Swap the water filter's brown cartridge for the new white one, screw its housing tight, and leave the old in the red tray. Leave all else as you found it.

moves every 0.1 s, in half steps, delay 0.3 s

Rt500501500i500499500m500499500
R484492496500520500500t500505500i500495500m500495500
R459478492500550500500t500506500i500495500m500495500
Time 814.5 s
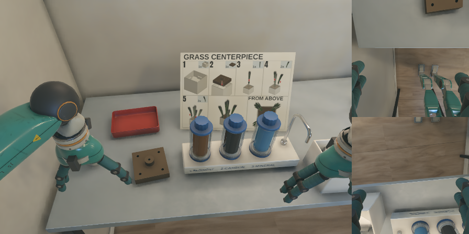C544 R578625318500600501400500497126t500425646i512574647m488574647e636574271 L451619324500600500600500503126t500575645i512426647m488426647e412575262

R439466487500570498500t500511500i500489500m500489500
R434462485500580498500t500508502i500494501m500494501
R432462485500584500500t500501500i500498500m500498500e451468521
R432462485500584500500t500506499i500493499m500493499e448464518
R432462485500584500500t500507499i500491499m500491499e447466516
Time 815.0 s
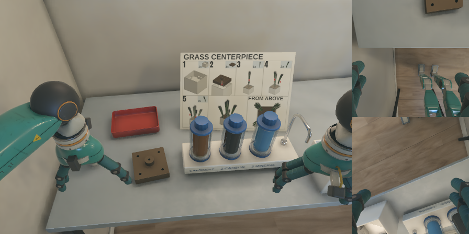C544 R568619316501600501407500537113t500435646i512564647m488564647e631571274 L451619324500600500600500503126t500575645i512426647m488426647e412575262

R430462484500586500500t500509499i500490499m500490499e445466513
R436464484500580502500t500507500i500489500m500489500e448468510
R444468486500570502500t500506500i500488500m500488500e453470507
R461478492500550500500t500506500i500489500m500489500
R483494496500522500500t500507500i500495500m500495500
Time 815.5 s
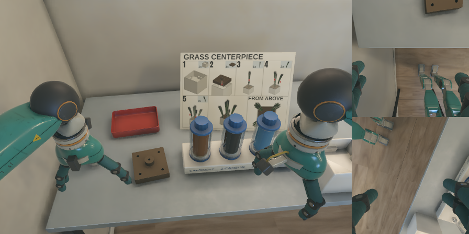C544 R549609312501600500462500592093t500444646i512554646m488554646e616562279 L451619324500600500600500503126t500575645i512426647m488426647e412575262

R498498500t500508500i500496500m500496500
Rt500503500i500498500m500498500
Rt500506499i500490499m500490499
Rt500501500i500499500m500499500
B504498501
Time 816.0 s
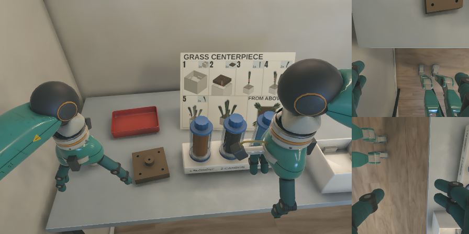C544 R542605310500600500491500600071t500454646i512542647m488542647e609557280 L451619324500600500600500503126t500575645i512426647m488426647e412575262

Rt500502500 B512494503
Rt500502500 B522488506
B531484508
B539480510
B546476511
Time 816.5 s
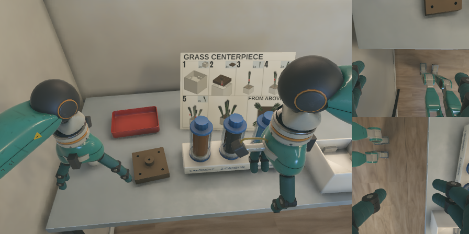C544 R543605313500600501490499599066t500457646i512540647m488540647e610557282 L451619326500600501600500504126t500575645i512426647m488426647e412575264

B551474513
B555472514
B558470515
B559470515
B558471515
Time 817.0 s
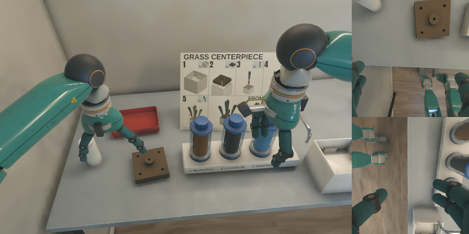C544 R550605339500600500485500599066t500457646i512540647m488540647e617557308 L458619348500600500600500508126t500575645i512426647m488426647e421575282

B556472514
B552473513
B547476512
B540479510
B533483508
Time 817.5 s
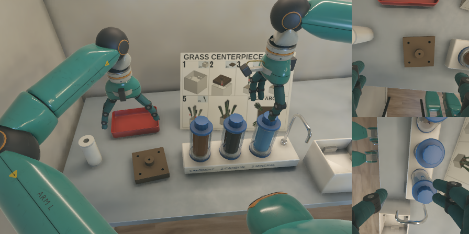C544 R557605373500600500480500598066t500457646i512540647m488540647e626557346 L465619377500600500599500514126t500575645i512426647m488426647e431575309

B525487507
B515492504
B506497502
hold
hold
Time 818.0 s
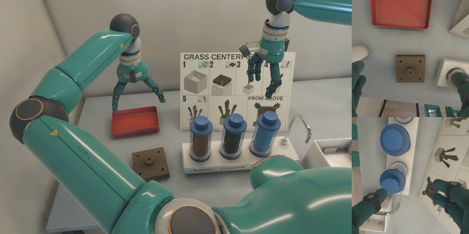C544 R560605394500600500476500597066t500457646i512540647m488540647e631557371 L468619395500600500599500517126t500575645i512426647m488426647e437575326

hold
hold
hold
hold
hold
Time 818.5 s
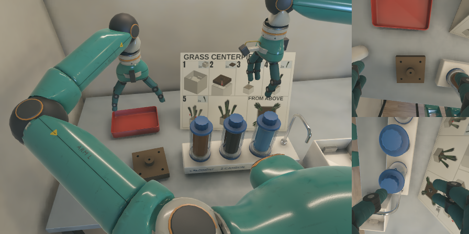C544 R560605394500600500476500597066t500457646i512540647m488540647e631557373 L468619394500600500599500517126t500575645i512426647m488426647e438575327

E501507
E506527
E511551
E513563
E511552
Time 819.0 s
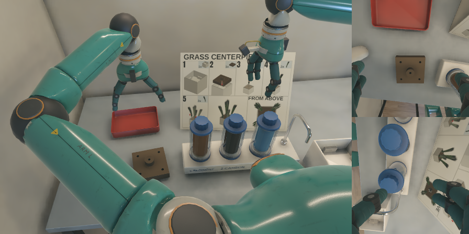C544 R560605394500600500476500597066t500457646i512540647m488540647e631557373 L468619395500600500599500517126t500575645i512426647m488426647e438575328

hold
hold
hold
hold
hold
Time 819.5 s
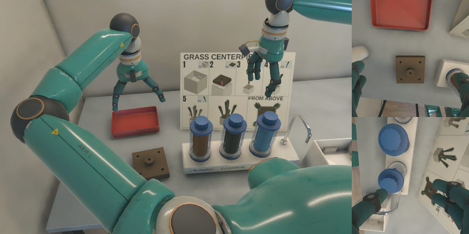C544 R560605394500600500476500597066t500457646i512540647m488540647e631557373 L468619395500600500599500517126t500575645i512426647m488426647e438575328

hold
R495502497500504500500 L498500499498496499500t500499500i500501500m500501500
R469504490500528500500 L487494494492474498500t500495500i500505500m500505500
R440506482500554500500 L477486489487450496500t500491500i500509500m500509500
R420508477501572498500 L469482485486438493500t500494502i500502501m500502501
R411508473501582498500 L468482484486436491500t500488503i500509502m500509502
R407510471502586501500e415482488 L468482484485436489500t500496500i500506500m500506500
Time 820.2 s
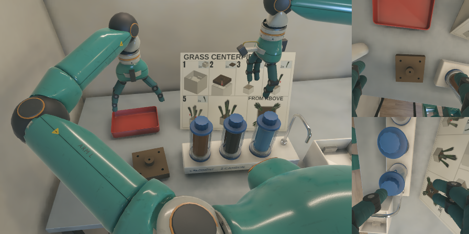C544 R557606393500600500485500599066t500457646i512540647m488540647e628557374 L467619394500600498597500526126t500573646i512428647m488428647e438575328

R407510471502586501500e413482483 L468480483485436489500t500493498i500509499m500509499
R407508471502586501500e410486479 L468482483488436488500t500496497i500507498m500507498
R409510472500584500500e412494476 L468484483489438486500t500494499i500509499m500509499
R420506477500572500500e423496475 L468482483493440486500t500494500i500511500m500511500
R438506481502558501500 L472484484495446487500t500493500i500510500m500510500
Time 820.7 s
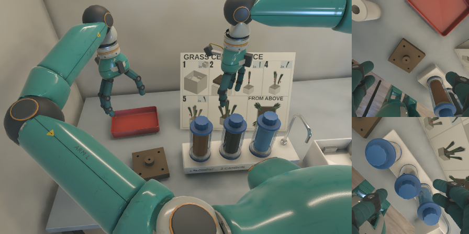C544 R533608386500600500558500582066t500457646i512540647m488540647e606553371 L459613390515598488565500576105t500561647i512440648m488440648e436573325

R466506488502534501500 L485494490498468490500t500493500i500505500m500505500
L496494498500488496500t500493500i500504500m500504500
Lt500498500i500505500m500505500
Lt500487500i500514499m500514499
Lt500498500i500501500m500501500
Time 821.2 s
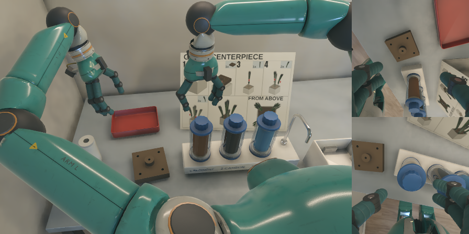C544 R514610380500600500594500535066t500457646i512540647m488540647e587552366 L452610386532595494520500598082t500552646i512453647m488453647e431573317

R500504500500502500500 Lt500493500i500503500m500503500
R506522496500510500500 Lt500503499i500494500m500494500
R512542494500518500500 Lt500503500
R509554495500516500500 Li500496500m500496500
R505556498499512502500
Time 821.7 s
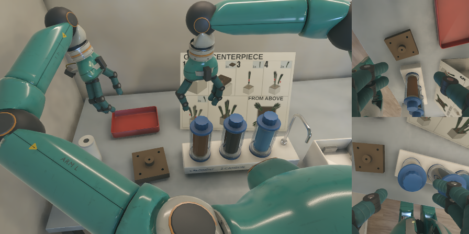C544 R514610380500600500594500534066t500457646i512540647m488540647e588552366 L452609386532594494519500598067t500543646i512460647m488460647e431573317

R503552499
R500544500t500504500i500496500m500496500 Li500499500m500499500
R500526500t500512500i500488500m500488500
R500508500t500512500i500488500m500488500
Rt500512500i500488500m500488500
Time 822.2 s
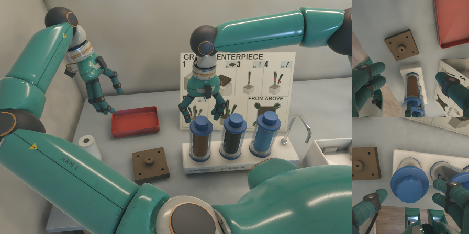C544 R516624380499600500597501523066t500457646i512540647m488540647e590557369 L452610386532594494519500598073t500546646i512456647m488456647e431573317

Rt500512500i500488500m500488500
Rt500504499i500497499m500497499
Rt500512496i500493498m500492498
Rt500523491i500486495m500484494
Rt500530487i500480493m500478492
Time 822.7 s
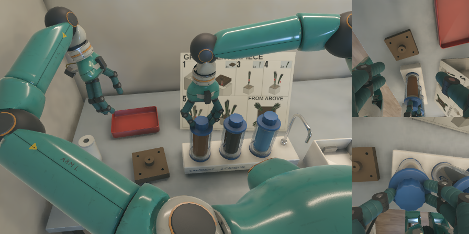C544 R516627380499600500597501523037t500472646i512526647m488526647e590559370 L452609386532595494519500598074t500546646i512455646m488455646e431573317

R502498501501492498500
R502498501500456500500t500530487i500480493m500476492e500502500
R502498501500416500500
R504498500500396500500
R504498502499392502500e505518509
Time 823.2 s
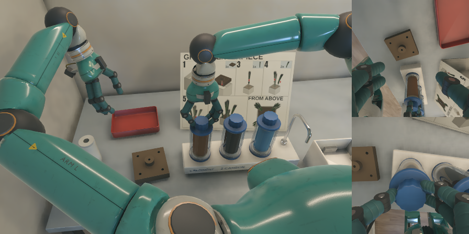C544 R516627379500600500597500525032t500474645i512522645m488525646e589559370 L452610386532594494519500598074t500546646i512455646m488455646e431573317

R504498502499392502500
R505498503500392500500
R505498503500392500500
R506498505500392500500e504514506
R506498505500392500500e504510506
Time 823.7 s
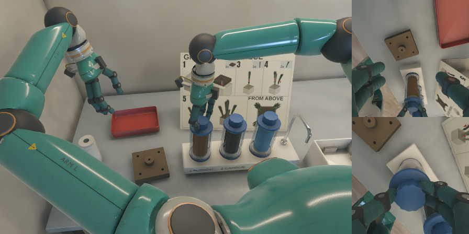C544 R515627379499600500540500592032t500474645i512521645m488524646e590563372 L452609386532594494519500598074t500546646i512455646m488455646e431573317

R505498507500392500500e504512506
R505498509500394500500e504516506
R505498509500394500500e503514504
R505498509500392500500e503514504
R505498509499394502500e503512504
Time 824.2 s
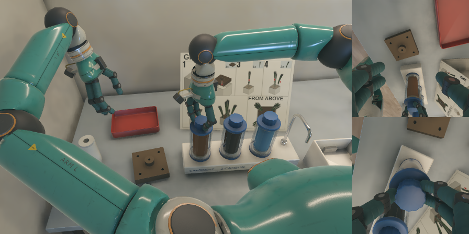C544 R516627378500600500442500582032t500474645i512521645m488524646e590567373 L452610385532594494519500598074t500546646i512455646m488455646e431573317

R503498508500394500500e501512503
R502498510500394500500
R500498509500394500500
R498498508499394502500e499508502
R498498508499392502500e499504502
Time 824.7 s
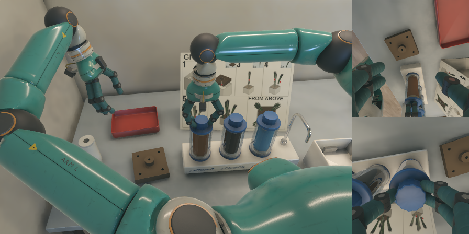C544 R516627378500600500400500495032t500474645i512522646m488524646e591571374 L452609386532595494519500598074t500546646i512455646m488455646e432573317

R498498508502392501500e497506501
R497498507502394501500e497508501
R495498506501394503500e497508501
R495498506499392502500i500479492m500475491e497508501
R496498505499392502500e496506500
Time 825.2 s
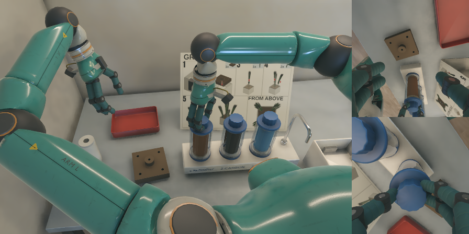C544 R517627379500600499452499413032t500475645i512522646m488525646e591574375 L452609386532595494519500598074t500546646i512455646m488455646e431573317

R495498502501394503500
R496498503501392503500
R497498501499392502500
R497498501500400500500t500522492i500484495m500481494e496502498
R498498499500440500500t500508498i500494499m500493499
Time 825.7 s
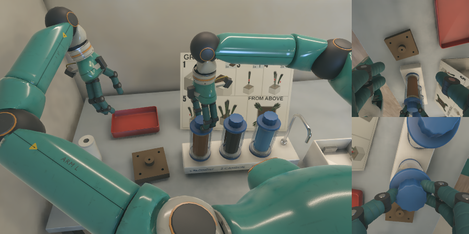C544 R517626379500600499548500412031t500475645i512522646m488525646e591577376 L452609386532595494519500598074t500546646i512455646m488455646e431573317

R500498500502488501500t500499500i500501500m500501500
R500500500500544500500t500498500i500502500m500502500
R500500500500588500500t500497500i500503500m500503500
R498500499500604500500t500497500i500504500m500504500e503490499
R498500499501608498500t500494500i500509500m500506500
